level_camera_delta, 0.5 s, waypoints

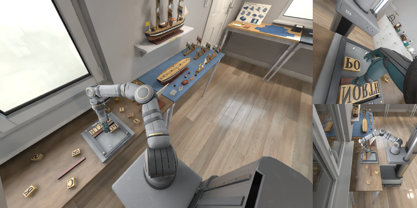R -292 627 367, 0 100 0, 28 0 -96, 68, tips 12 -1 104, 18 80 106, 4 80 105. Base. Head -48 50. Camera 698, 0 76 65, 100 0 0

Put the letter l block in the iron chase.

R466501588500634500501t500500500i500500500m500500500 B500500500 E500500
